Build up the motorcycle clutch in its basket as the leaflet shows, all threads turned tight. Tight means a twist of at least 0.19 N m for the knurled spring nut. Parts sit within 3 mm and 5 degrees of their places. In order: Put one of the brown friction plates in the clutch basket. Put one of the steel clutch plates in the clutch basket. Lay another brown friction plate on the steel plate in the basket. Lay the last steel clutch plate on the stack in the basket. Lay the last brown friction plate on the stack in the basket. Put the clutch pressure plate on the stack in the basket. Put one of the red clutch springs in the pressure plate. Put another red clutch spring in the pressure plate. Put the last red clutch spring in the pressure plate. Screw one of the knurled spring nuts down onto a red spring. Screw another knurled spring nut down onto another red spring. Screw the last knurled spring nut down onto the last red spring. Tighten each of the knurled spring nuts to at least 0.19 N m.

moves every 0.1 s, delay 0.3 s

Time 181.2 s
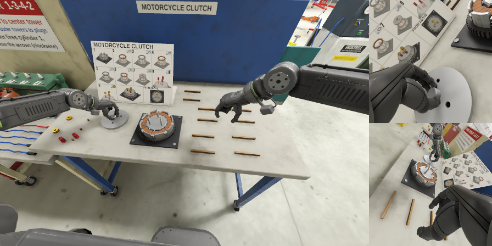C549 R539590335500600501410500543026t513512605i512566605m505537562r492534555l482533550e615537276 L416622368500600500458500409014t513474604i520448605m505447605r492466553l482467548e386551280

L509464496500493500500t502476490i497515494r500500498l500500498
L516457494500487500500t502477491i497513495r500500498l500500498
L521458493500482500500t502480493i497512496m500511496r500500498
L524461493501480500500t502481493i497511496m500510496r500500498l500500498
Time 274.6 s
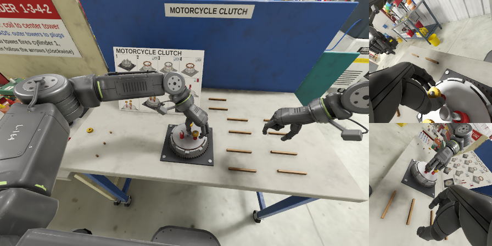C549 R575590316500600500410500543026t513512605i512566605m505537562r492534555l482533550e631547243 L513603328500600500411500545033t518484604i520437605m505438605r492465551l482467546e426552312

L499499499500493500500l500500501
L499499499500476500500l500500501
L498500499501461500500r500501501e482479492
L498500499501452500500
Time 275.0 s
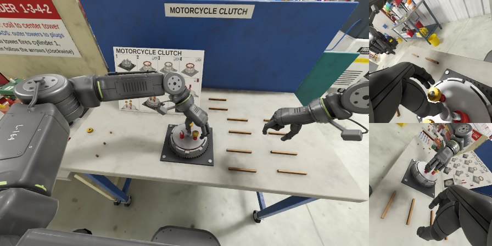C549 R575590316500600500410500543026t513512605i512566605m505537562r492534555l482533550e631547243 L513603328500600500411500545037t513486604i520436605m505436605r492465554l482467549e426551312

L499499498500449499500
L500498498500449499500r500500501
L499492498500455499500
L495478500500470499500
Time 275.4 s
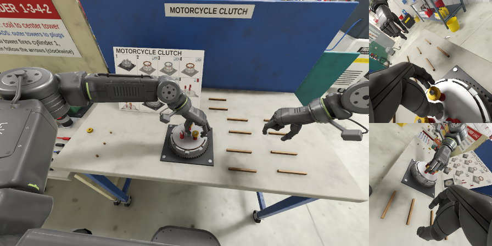C549 R575590316500600500410500543026t513512605i512566605m505537562r492534555l482533550e631547243 L513603329499600501400499498037t513486604i520436605m505436605r492466555l482467550e420542309

L486470502500481499500e489481490
L471477505500484499500e477487485
L458490506500482500500e470496482
L451498507500479500500e465502479
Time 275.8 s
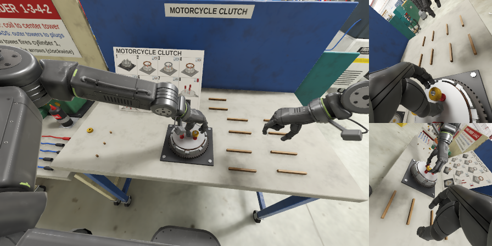C549 R575590316500600500410500543026t513512605i512566605m505537562r492534555l482533550e631547243 L512599329499600500413500451037t513486604i520436605m505436605r492466556l482467550e419533307

L449500508500478500500
L447501509500478500500
L445502509500479501500
L441504510500480501500
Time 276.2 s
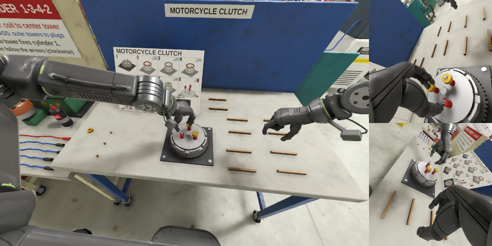C549 R575590316500600500410500543026t513512605i512566605m505537562r492534555l482533550e631547243 L498595331500600500427500432037t513486604i520436605m505436605r492466556l482467550e407533299

L439507510500480501500e465513467
L437510510500481501500e469514466
L437511510500482501500e470516464
L437511510500483500500e473517463
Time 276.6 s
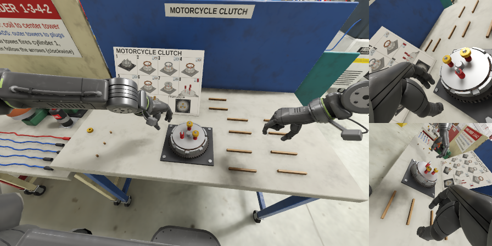C549 R575590316500600500410500543026t513512605i512566605m505537562r492534555l482533550e631547243 L477596335500600500447500415037t513486604i520436605m505436605r492466556l482467550e393538288

L438511510500484500500
L438510510500484501500
L438511510500483501500
L438510510500483501500
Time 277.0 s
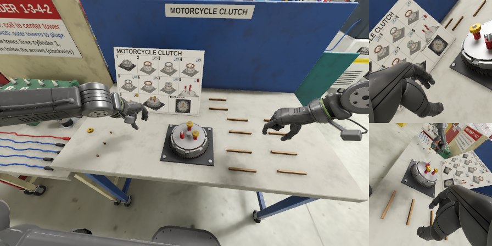C549 R575590316500600500410500543026t513512605i512566605m505537562r492534555l482533550e631547243 L455600339501600500468501405037t513486604i520436605m505436605r492466556l482467550e383544274

L438510510500483501500
L438510509500483501500
L438511509500483501500
L438511510500483501500
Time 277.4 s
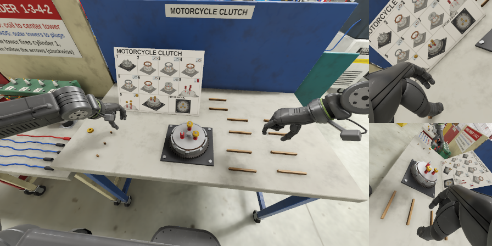C548 R575590317500600500410500543026t513512605i512566605m505537562r492534555l482533550e631547243 L432604343501600500488500401037t513486604i520436605m505436605r492466556l482467550e378550263

L440512510500483501500
L443516510500484500500
L452523507500487500500
L468529505500491501500
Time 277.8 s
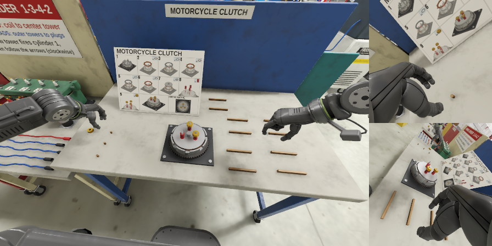C548 R575590317500600500410500543026t513512605i512566605m505537562r492534555l482533550e632547243 L410608346500600500509500400037t513486604i520436605m505436605r492466556l482467550e376553257

L483529502
L494519501
hold
hold
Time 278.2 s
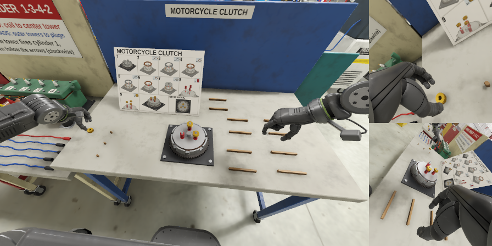C548 R575590317500600500410500543026t513512605i512566605m505537562r492534555l482533550e632547243 L394617349500600499524499403037t513486604i520436605m505436605r492466556l482467550e377554257

hold
hold
hold
L501499499
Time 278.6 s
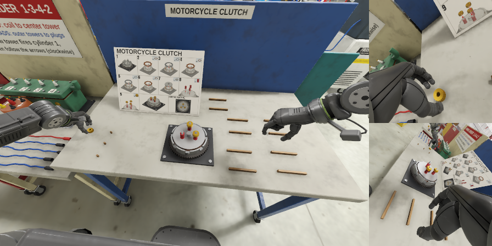C548 R575590317500600500410500543026t513512605i512566605m505537562r492534555l482533550e632547243 L393621349500600500525500403037t513486604i520436605m505436605r492466556l482467550e377554258

hold
L501499499
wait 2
L500505501501499499500t500496500i500504500m500504500
L500511501t500490500i500510500m500509500
L501512501t500488500i500512500m500511500
L500509500t500498500i500501500m500501500
Lt501492498i500503499m500503499r500500498l500500499
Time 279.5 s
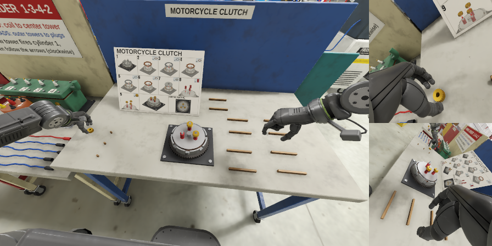C548 R575590317500600500410500543026t513512605i512566605m505537562r492534555l482533550e632547243 L393622350500600500525500403034t513484604i520438605m505438605r492466556l482467550e377554259

Lt502484495i499506498m500506498l500500498
Lt502478492i499511496m499511496r500500497l501500498
Lt501481493i499511497l501500498
Lm499510496r500500498l501499498
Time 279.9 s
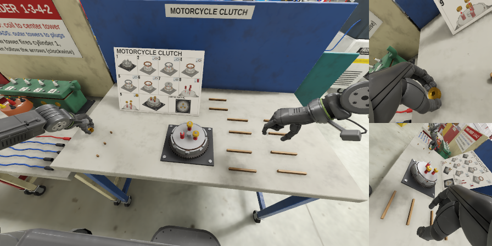C548 R575590317500600500410500543026t513512605i512566605m505537562r492534555l482533550e632547243 L393625350501600500526500403019t513476604i520444605m505444605r492466555l482467550e377554260

L501497499t501482494m500510496r500500498
L503485499i498510497r500500498l500500498
L508473498r500500498l500500498
L525467494500498500500
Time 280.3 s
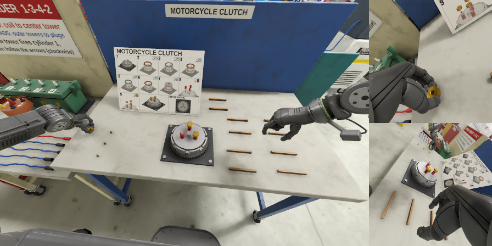C548 R575590317500600500410500543026t513512605i512566605m505537562r492534555l482533550e632547243 L393625350500600500526500403016t513474603i520446605m504445605r492466552l483467547e377554260

L542468491500497500500r500500498l500500498
L555472489500495500500
L560475489500495500500
L563477488500495500500r500499499l500499499
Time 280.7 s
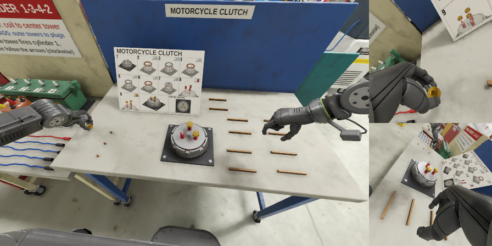C548 R575590317500600500410500543026t513512605i512566605m505537562r492534555l482533550e632547243 L399616349500600500527500404016t513475604i520446605m505446605r492466550l482466545e377553258

L563478487500495500500e513486533
L563478487500495500500e517482539
L563479487499495500500e523478544
L565481487499495499500r499499499l500499499e531469548
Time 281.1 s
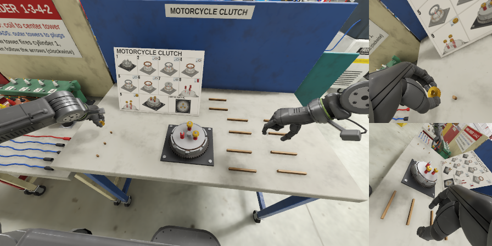C548 R575590317500600500410500543026t513512605i512566605m505537562r492534555l482533550e631547243 L420607345500600501533501406016t513475604i520446605m505446605r492466548l482466543e379550267

L565484487499495499500e542456550
L564486487500494500500e552444548
L563489487500494500500e562444544
L564492487500494500500e570450539
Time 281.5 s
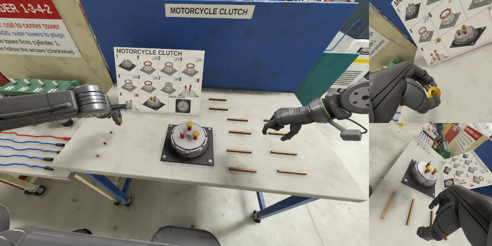C549 R575590316500600500410500543026t513512605i512566605m505537562r492534555l482533550e632547243 L443600341500600500539500408016t513475604i520446605m505446605r492465548l482465543e390539283

L564494487500494500500e577455532
L564495487500494500500e582457523
L563495487499493499500e585460512
L561495487500493499500e583466503
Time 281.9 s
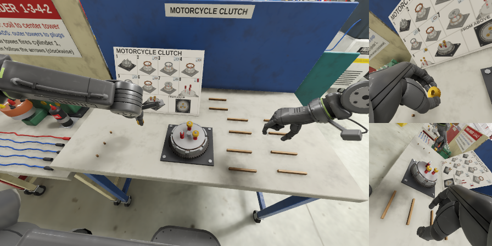C549 R575590316500600500410500543026t513512605i512566605m505537562r492534555l482533550e631547243 L467596337500600501546501411016t513474604i520446605m505446605r491464547l482465542e414520298

L556497488500494499500e572480501
L544503490500496500500e553496503
L530509493500497499500e535506506
L514509496
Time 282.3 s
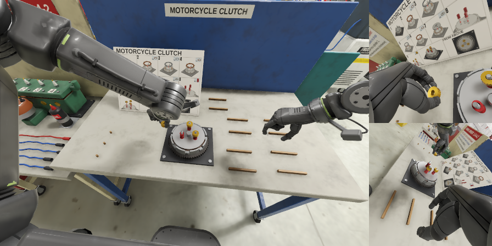C549 R575590316500600500410500543026t513512605i512566605m505537562r492534555l482533550e631547243 L490595332500600501554501416016t513474604i520446605m505446605r491464547l482465542e443508301

hold
L500501499
hold
hold
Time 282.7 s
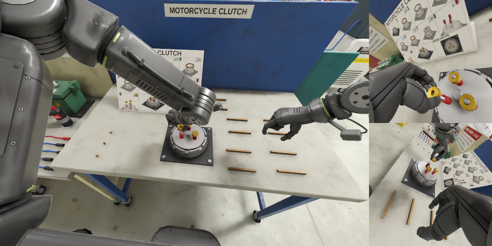C549 R574590316500600500410500543026t513512605i512566605m505537562r492534555l482533550e631547243 L500597330500600501557500418016t513474604i520446605m505446605r491464547l482465542e452509303

hold
Lt500481493
L498499499
L497499499
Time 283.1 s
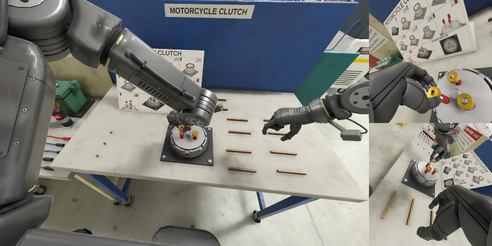C549 R574590316500600500410500543026t513512605i512566605m505537562r492534555l482533550e631547243 L500598330501600501557500418016t513474604i520446605m505446605r491464547l482465542e453509303

hold
hold
hold
L499504498499500501500
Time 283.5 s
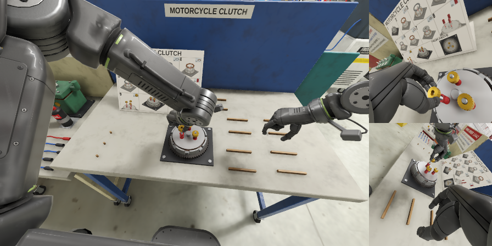C549 R574590316500600500410500543026t513512605i512566605m505537562r492534555l482533550e631547243 L500597330501600501557500418016t512474604i520446605m505445605r491464547l482465542e452509303

L500508497
L500511497
L500511498
L499509499
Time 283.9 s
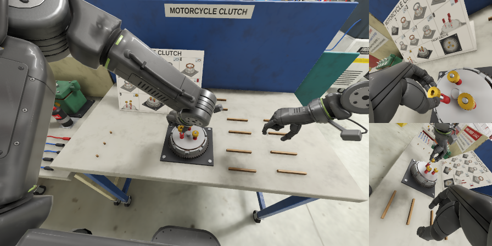C549 R574590316500600500410500543026t513512605i512566605m505537562r492534555l482533550e631547243 L500599330500600500557500418016t512474604i520446605m505445605r491464547l482465542e453510303

hold
hold
L498501499500521500500t502479492i498511496m500511495
L498501499499541500500t502478491e466501500
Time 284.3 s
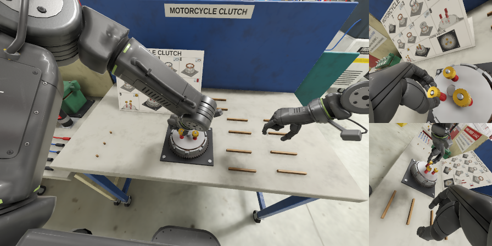C549 R574590316500600500410500543026t513512605i512566605m505537562r492534555l482533550e631547243 L500602330500600500557500418016t512475604i520446605m505446604r491464547l482465542e454512305

L498500498500555500500t503477491i498511496
L498500498500559499500e440515501
L498501498500560499500e432527501
L498501498499560499500e430537499
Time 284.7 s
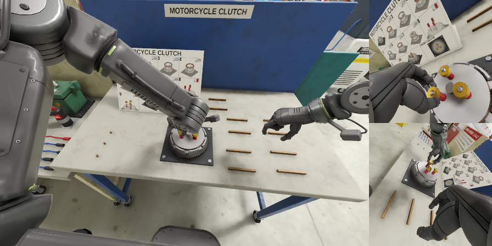C548 R574590317500600500410499543026t513512605i512566605m505537562r492534555l482533550e631547243 L500602330499600499521500402016t512475604i519447605m505446604r491464547l482465542e445512304

L497501498500560500500e441534494
L497501498500559500500e451531492
L497501498500555499500e469522493
L497501499500550498500e480517496
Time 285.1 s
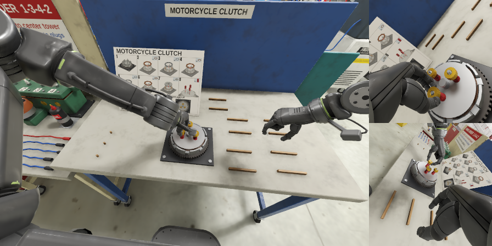C549 R575590316500600500410500543026t513512605i512566605m505537562r492534555l482533550e631547243 L500602329499600499448498414016t513474604i519446605m505445604r491464547l482465542e422522303

L498501500500548498500e482531501
L498501500500550498500e485547506
L498501500500553499500
L498501500499556499500
